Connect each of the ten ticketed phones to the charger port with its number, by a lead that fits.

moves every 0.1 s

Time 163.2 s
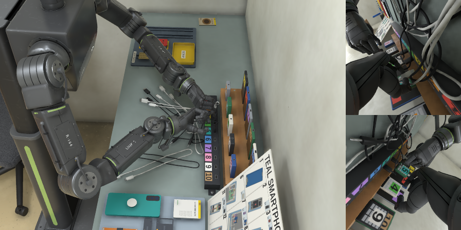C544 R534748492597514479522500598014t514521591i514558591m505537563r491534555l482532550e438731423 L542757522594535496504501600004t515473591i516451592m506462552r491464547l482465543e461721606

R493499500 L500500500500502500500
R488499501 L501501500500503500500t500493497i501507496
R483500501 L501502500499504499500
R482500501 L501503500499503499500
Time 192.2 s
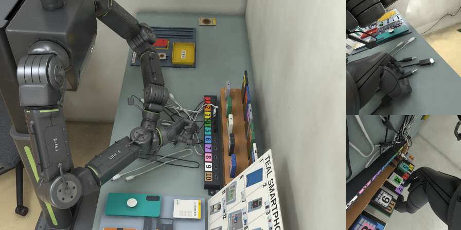C544 R525748480597514479522500598014t514521591i514558591m505537563r491534555l482532550e427728414 L472775489463593496489500599007t515476590i515448592m505463555r492465549l482466544e472726586

Lt500499500m500500505r500502503
L500499500m500500504r499501502l500500503
L500494500
L500489501500499500500t500500501i500499500r500500502l500500501
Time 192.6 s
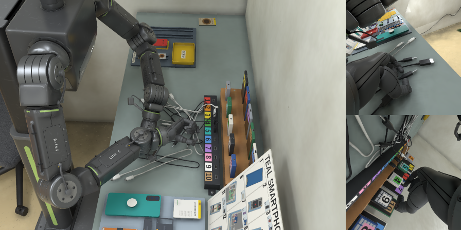C544 R525748480597514479522500598014t514521591i514558591m505537563r491534555l482532550e427728414 L472774489463593496489500599008t515475590i515446592m505463561r492467553l482467549e472726586

L503482503499498500500m500500501l500500501
L507479506499495501500t500502500i500498499
L517482512499491502500i500499500r500500501
L527489519499486503500t500503500i500498500r499499501
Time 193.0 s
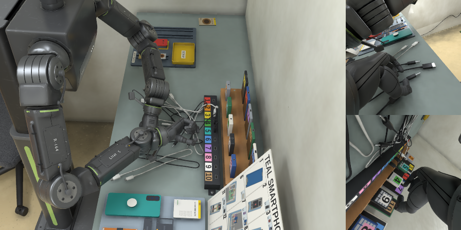C544 R525748480597514479522500598014t514521591i514558591m505537563r491534555l482532550e427728414 L474768491462592493484501599010t515477590i515444591m505463562r492467554l482467550e472724589

L536495525499482504500
L539499528499480505500t499503500i499497500
L537500526499481505500
L530501522499484504500
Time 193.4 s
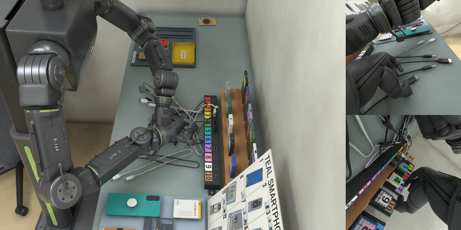C544 R525748480597514479522500598014t514521591i514558591m505537563r491534555l482532550e427728414 L486767499460590484464500593014t514479590i514441592m505463562r491466555l482467550e471721597

L519500514499489502500
L510500507
hold
hold
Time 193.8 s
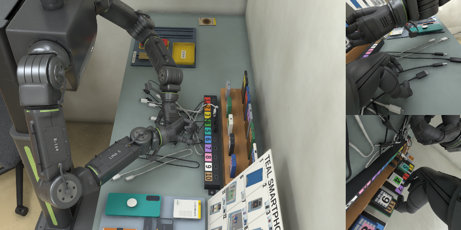C544 R525748480597514479522500598014t514521591i514558591m505537563r491534555l482532550e427728414 L491767502460589480455500589015t514480590i514441592m505463562r491466555l482467550e469720600

L499499500500500500500
hold
L495500498t500499500i500502500
L488501495501500499500t501496499i501504498m500500499r500500499l500500499
L481503491501500497500t500499500i500501500m500500501r500500501l501500500e497504496
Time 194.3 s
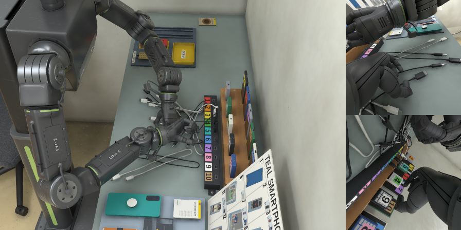C544 R525748480597514479522500598014t514521591i514558591m505537563r491534555l482532550e427728414 L490768501460589480455500589012t514478590i514443591m505463562r491466555l482467549e469721600

L476505489502500496500t500497499i500502499m500500499r500500499
L477509489t500500501i500501501m500500501r500500501l500500501
L482513492501500498500t501500500i500501500
L489514495t501498499i501504499m500500499r500500499l500500499
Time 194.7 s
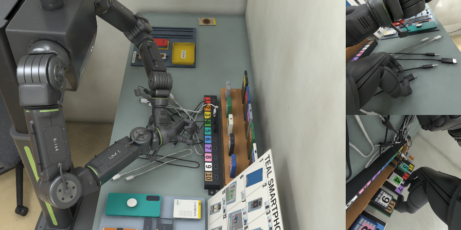C544 R525748480597514479522500598014t514521591i514558591m505537563r491534555l482532550e426728414 L483771498463591481455500589011t514477590i514444591m505463562r491466556l482467550e467723598

L495513498t500499500i500501500m499500500r501500500l501500500
L498510500t500497499i500503499m500500499r500500499l501500499
L499508500t500500501i500499501m500500501r500500501l500500501
L499506500i500499501
